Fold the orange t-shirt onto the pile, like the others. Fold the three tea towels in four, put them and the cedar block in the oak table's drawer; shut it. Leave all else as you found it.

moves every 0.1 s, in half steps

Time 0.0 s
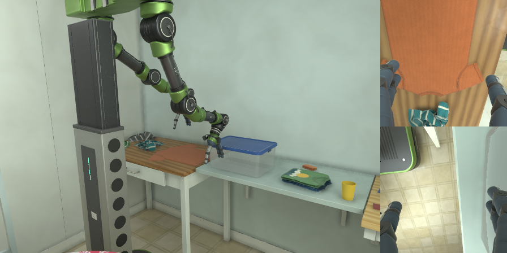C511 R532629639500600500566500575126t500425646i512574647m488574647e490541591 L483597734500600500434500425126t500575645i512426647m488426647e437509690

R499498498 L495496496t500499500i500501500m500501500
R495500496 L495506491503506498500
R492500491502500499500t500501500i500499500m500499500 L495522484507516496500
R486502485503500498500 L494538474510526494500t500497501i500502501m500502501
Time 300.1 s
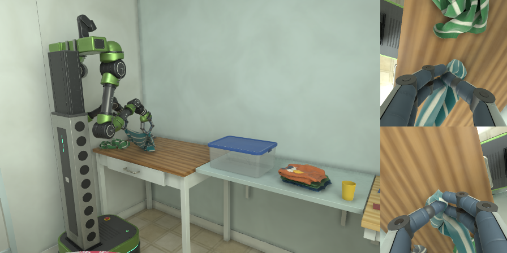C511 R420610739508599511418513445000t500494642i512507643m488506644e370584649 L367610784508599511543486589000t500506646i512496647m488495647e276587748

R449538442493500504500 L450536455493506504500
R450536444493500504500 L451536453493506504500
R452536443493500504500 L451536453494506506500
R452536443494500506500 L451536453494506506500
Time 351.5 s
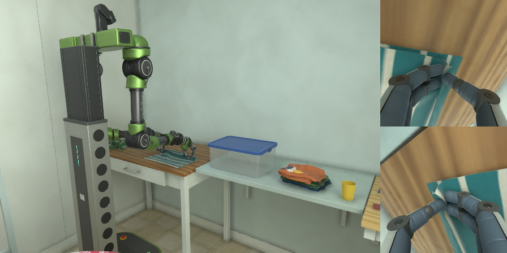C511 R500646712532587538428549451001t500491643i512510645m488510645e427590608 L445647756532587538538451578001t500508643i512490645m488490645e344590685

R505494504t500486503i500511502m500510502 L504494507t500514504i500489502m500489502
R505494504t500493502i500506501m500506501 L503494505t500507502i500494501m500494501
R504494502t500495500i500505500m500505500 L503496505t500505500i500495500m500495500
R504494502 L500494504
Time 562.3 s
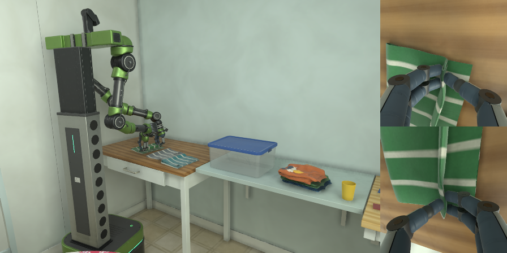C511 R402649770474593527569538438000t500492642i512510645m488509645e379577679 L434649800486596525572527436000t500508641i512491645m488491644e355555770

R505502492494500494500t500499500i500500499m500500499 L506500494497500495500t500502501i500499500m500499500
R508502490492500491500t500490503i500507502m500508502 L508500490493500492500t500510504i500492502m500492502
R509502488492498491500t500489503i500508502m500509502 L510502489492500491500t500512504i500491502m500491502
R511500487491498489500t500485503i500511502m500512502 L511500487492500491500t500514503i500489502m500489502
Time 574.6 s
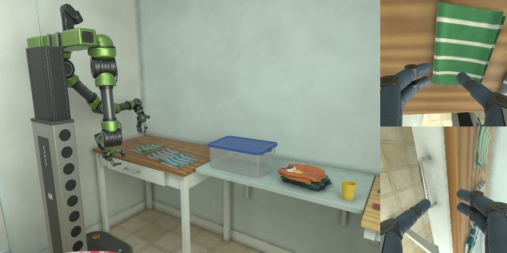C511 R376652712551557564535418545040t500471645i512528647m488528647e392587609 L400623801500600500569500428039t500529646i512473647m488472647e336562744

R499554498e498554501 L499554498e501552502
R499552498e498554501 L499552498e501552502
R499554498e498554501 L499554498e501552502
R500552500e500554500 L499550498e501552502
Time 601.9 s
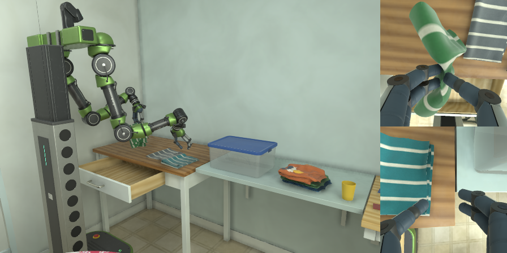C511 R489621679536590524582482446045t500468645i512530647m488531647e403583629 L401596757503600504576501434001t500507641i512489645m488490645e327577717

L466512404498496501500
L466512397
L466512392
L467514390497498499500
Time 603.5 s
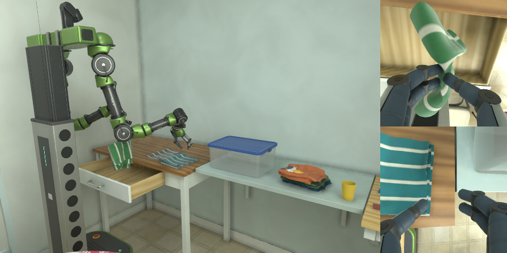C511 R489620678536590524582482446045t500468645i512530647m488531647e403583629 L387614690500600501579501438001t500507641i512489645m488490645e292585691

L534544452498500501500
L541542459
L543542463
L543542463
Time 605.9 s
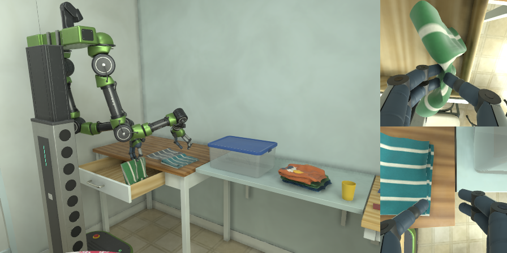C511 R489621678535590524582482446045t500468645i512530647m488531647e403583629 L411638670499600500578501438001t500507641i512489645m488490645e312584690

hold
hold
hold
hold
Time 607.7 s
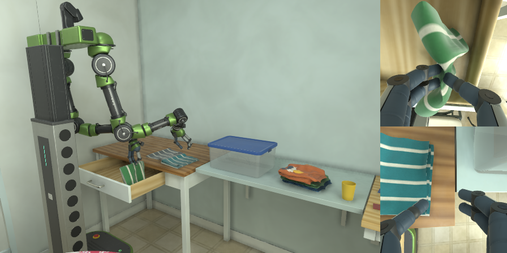C511 R489621678536590524582482446045t500468645i512530647m488531647e403583629 L408646672499600500578501438001t500507641i512489645m488490645e309584690

L456558531
L452558536
L448560538
L446560539
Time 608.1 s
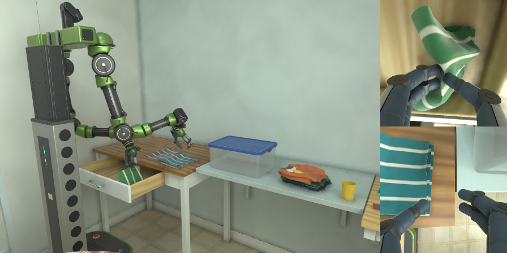C511 R489621678536590524582482446045t500468645i512530647m488531647e403583629 L400656678499600500578501438001t500507641i512489645m488490645e303585691

L447560541
L446560539
L450558537
L452558536
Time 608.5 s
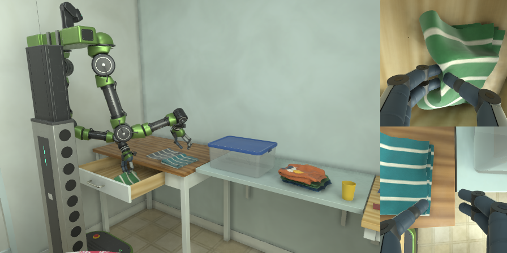C511 R489621678536590524582482446045t500468645i512530647m488531647e403583629 L392666685499600500578501438001t500507641i512489645m488490645e296585691

L458556532
L464552526
L477536516
L488520507
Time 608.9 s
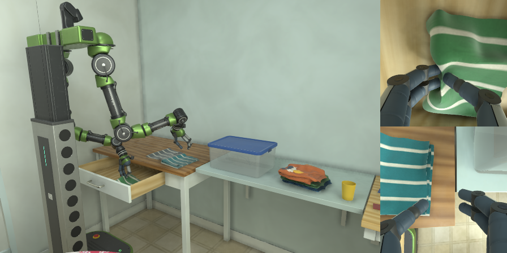C511 R489621679536590524582482446045t500468645i512530647m488531647e403583629 L387674689499600500578501438001t500507641i512489645m488490645e294585691

hold
hold
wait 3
L503504498
L507512496
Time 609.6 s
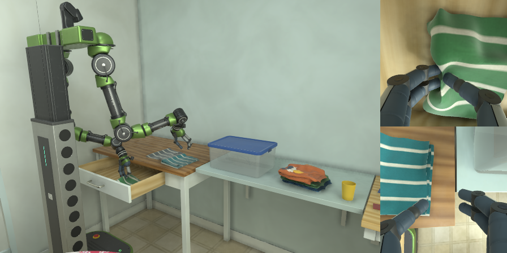C511 R489621678536590524582482446045t500468645i512530647m488531647e403583629 L387674689499600500578501438001t500507641i512489645m488490645e294585691

L514518492
L518520487
L520520486
L521518485
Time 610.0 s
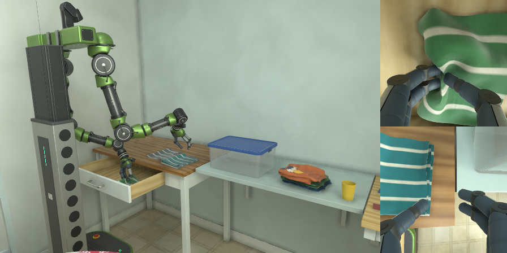C511 R489621679536590524582482446045t500468645i512530647m488531647e403583629 L390678687499600500578501438001t500507641i512489645m488490645e298585691

L520518486
L517516485
L512516488
L507516491
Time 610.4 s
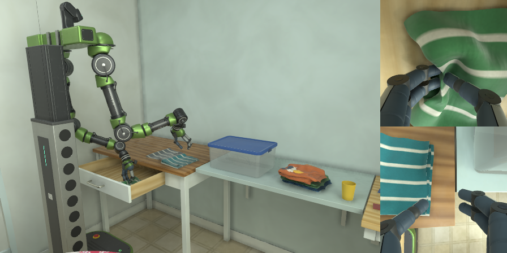C511 R489621678536590524582482446045t500468645i512530647m488531647e403583629 L393680685499600500578501438001t500507641i512489645m488490645e303585692

hold
hold
L499504498
hold
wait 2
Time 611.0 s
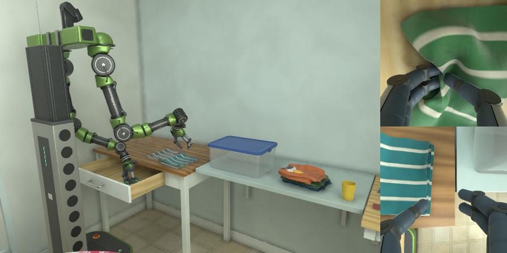C511 R489621678536590524582482446045t500468645i512530647m488531647e403583629 L394681684500600500578501438001t500507641i512489645m488490645e304585692

L496502500t500486493i500515493m500514494
L493502504t500496498i500506497m500505497
L490502506t500508503i500496501m500495501
L488502507t500512504i500493501m500492501
L486502508t500519504i500487501m500486501
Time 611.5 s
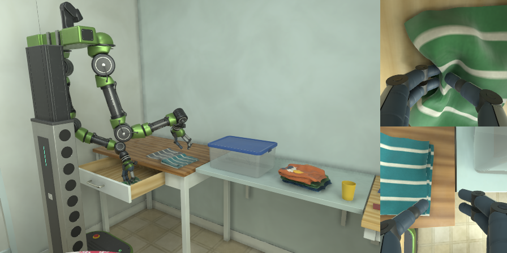C511 R489621678536590524582482446045t500468645i512530647m488531647e403583629 L393681685500600500578501438008t500511643i512487646m488486645e303585692

L485500509t500515504i500491501m500493501
L485502509t500522503i500489501m500490501
L485504509i500496500m500496500
L485504509t500522501i500492500m500491500
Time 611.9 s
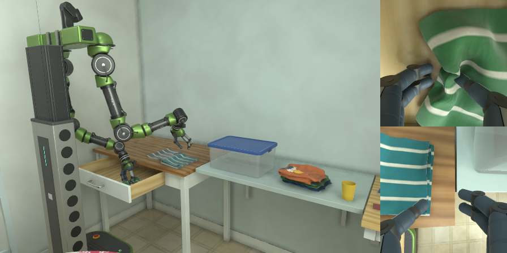C511 R489620679536590524582482446045t500468645i512530647m488531647e403583629 L391681687500600500578500438035t500527645i512475647m488475647e301585692

L485504509t500516501i500496500m500496500
L485504509t500520499i500491500m500491500
L485502509
L485500509t500515499i500492500m500491500
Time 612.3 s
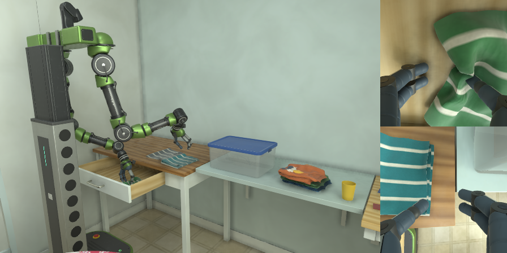C511 R489621679536590524582482446045t500468645i512530647m488531647e403583629 L389681688500600500578500438060t500545645i512468647m488468646e299585692

L485494506t500508500
L487484505t500503500i500496500
L491472505t500498501
L493456504t500490501
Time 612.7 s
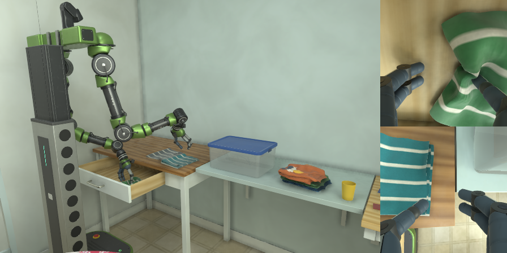C511 R489621678536590524582482446045t500468645i512530647m488531647e403583629 L387679689499600500578501438072t500552645i512462647m488462646e297585691

L493440504t500488501
L493422504
L493412504
L495432503
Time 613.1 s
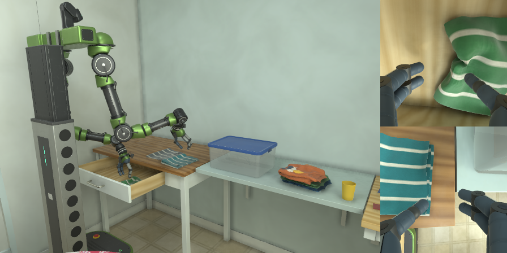C511 R489621678536590524582482446045t500468645i512530647m488531647e403583629 L387668690500600500578500438061t500540646i512462647m488462646e292585691

L496460500t500499500
hold
hold
hold
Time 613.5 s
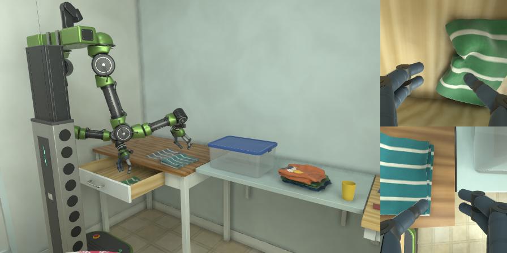C511 R489621679536590524582482446045t500468645i512530647m488531647e403583629 L386663690499600500578501438061t500540646i512462647m488462646e290585690

L499500498500514500500t500501500i500499500m500499500
L501500497500528500500t500502500i500497500m500497500
L501500497500542500500
L501500497499546498500t500503500i500497500m500497500
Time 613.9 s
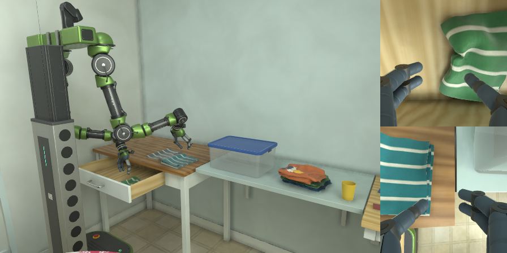C511 R489620678536590524582482446045t500468645i512530647m488531647e403583629 L386663690499600501568501427064t500541646i512460647m488460646e292585691

L501498497499546498500
L501498497500546500500t500503500i500497500m500497500
L501498497500546500500
L501500497500546500500t500503500i500497500m500497500
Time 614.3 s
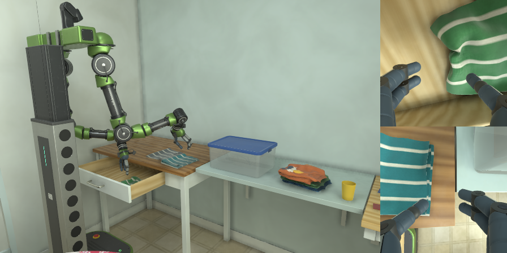C511 R489621678536590524582482446045t500468645i512530647m488531647e403583629 L387663690500600501546501411070t500544646i512457647m488457646e296585691

L501500497498546501500
L502500496498544501500t500503500i500497500m500497500
L502498496498544501500
L501498497500544500500t500503500i500497500m500497500
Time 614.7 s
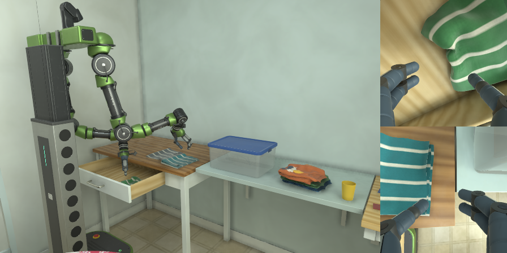C511 R489621678536590524582482446045t500468645i512530647m488531647e403583629 L387663689500600500525500403075t500547646i512455647m488455646e301585692

L501500497500546500500t500502500
L501500497500544500500t500503500i500497500m500497500
L502502496500544500500t500502500
L504504495500542500500t500503500i500497500m500497500
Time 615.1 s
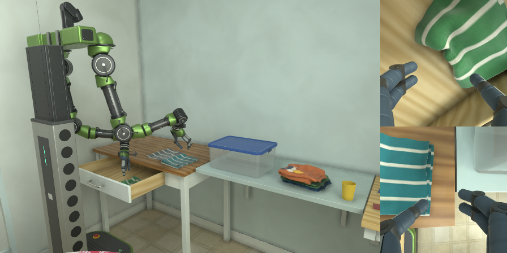C511 R489621678536590524582482446045t500468645i512530647m488531647e403583629 L388663689500600500497500400081t500550646i512452647m488452646e306585693

L504508495500542500500
L505510497500542500500t500503500i500497500m500497500
L503512498500542500500
L503512498500542500500t500503500i500497500m500497500
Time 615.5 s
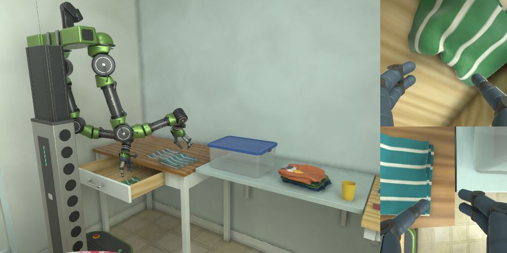C511 R489621678536590524582482446045t500468645i512530647m488531647e403583629 L389665688500600500473500404086t500552646i512449647m488449647e311584693

L501514497501542502500
L501516497500542500500i500498500m500498500
L497524499500540500500i500498500
L498534501500536500500t500501500m500498500
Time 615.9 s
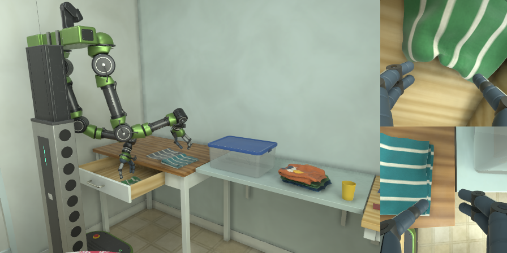C511 R489621678536590524582482446045t500468645i512530647m488531647e403583629 L389669688500600500451500413090t500554646i512447647m488447647e317583694

L497542499500532500500
L497546499500528500500m500499500
L497544499500520500500
L497540499
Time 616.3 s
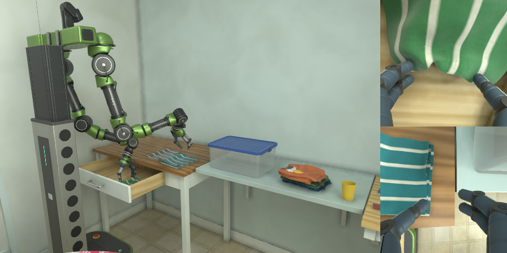C511 R489621678536590524582482446045t500468645i512530647m488531647e403583629 L389675688500600500439500420091t500555646i512447647m488446647e323582694

L497534499
L498528501
L498522501
L498518501
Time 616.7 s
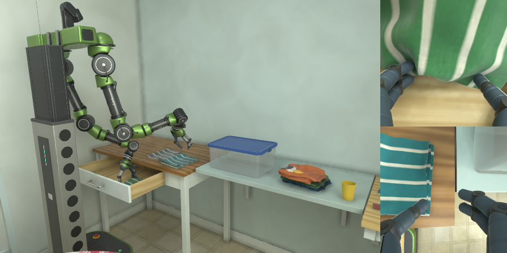C511 R489620678536590524582482446045t500468645i512530647m488531647e403583629 L389681688500600500438500421091t500555646i512447647m488446647e326580694

L497512499
L497512499i500499500
hold
hold
Li500499501
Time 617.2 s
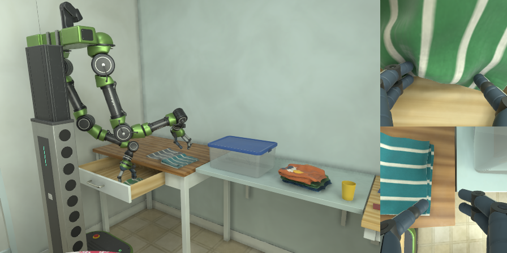C511 R489621678536590524582482446045t500468645i512530647m488531647e403583629 L389681688500600501438501421092t500556645i512447646m488446647e327580694

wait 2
L498508501t500504500i500494501m500496500
L499506503i500493501
L500506504t500510500i500488500m500492500
L501506506t500507500i500491500m500497500
